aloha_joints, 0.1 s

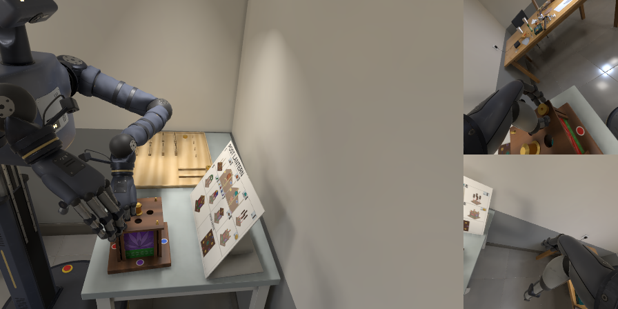R joints 94 95 -63 126 82 -90 45, 400 -420 417, 0 0 -100, 97 -26 0, 96, tips 15 -12 123, 21 106 124, 4 106 125, -13 107 122, -28 104 102. L joints 71 5 -90 107 56 -60 26, 348 -177 173, 0 0 -100, -20 98 0, 29, tips 15 -25 124, 24 -69 125, 6 -69 125, -10 -40 63, -21 -40 57. Torso joints 766. Base. Camera 615 -836 817, 5 87 -50, 99 1 11
[1.231, 0.092, -1.576, 1.861, 0.969, -1.044, 0.460, 0.30, 0.015, -0.025, 0.124, 0.024, -0.069, 0.125, 0.006, -0.069, 0.125, -0.010, -0.040, 0.063, -0.021, -0.040, 0.057, 1.649, 1.659, -1.098, 2.207, 1.431, -1.563, 0.779, 1.00, 0.015, -0.012, 0.123, 0.021, 0.106, 0.124, 0.004, 0.106, 0.125, -0.013, 0.107, 0.122, -0.028, 0.104, 0.102, 0.766, 0.000, 0.000, 0.000]

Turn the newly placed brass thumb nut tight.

[1.161, 0.029, -1.566, 1.929, 0.663, -1.323, 0.971, 0.30, 0.015, -0.025, 0.125, 0.024, -0.068, 0.125, 0.006, -0.068, 0.125, -0.010, -0.040, 0.065, -0.022, -0.039, 0.058, 1.649, 1.660, -1.098, 2.207, 1.431, -1.562, 0.777, 1.00, 0.015, -0.012, 0.123, 0.021, 0.106, 0.124, 0.004, 0.106, 0.125, -0.013, 0.107, 0.122, -0.028, 0.104, 0.102, 0.766, 0.000, 0.000, 0.000]
